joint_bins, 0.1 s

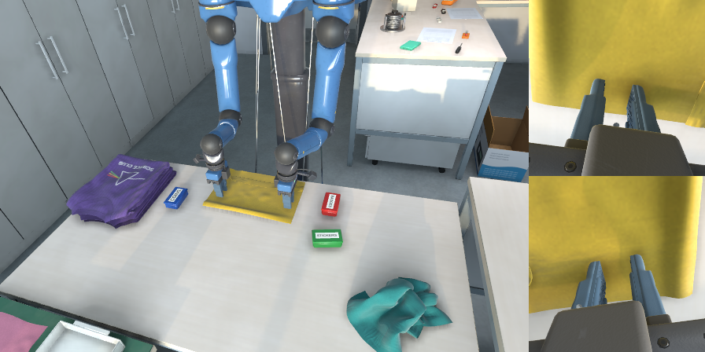R joints -12 6 105 0 -111 -78, 456 -133 822, -1 0 -100, 100 0 -1, 27. L joints -11 6 105 0 -111 -79, 455 142 822, -1 0 -100, -100 0 1, 25. Torso joints 661. Base. Camera 1349 424 1713, -72 -30 -63, -32 94 -8

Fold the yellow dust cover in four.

128 128 127 128 128 128 74 128 128 128 128 128 128 67 128 128 128 128
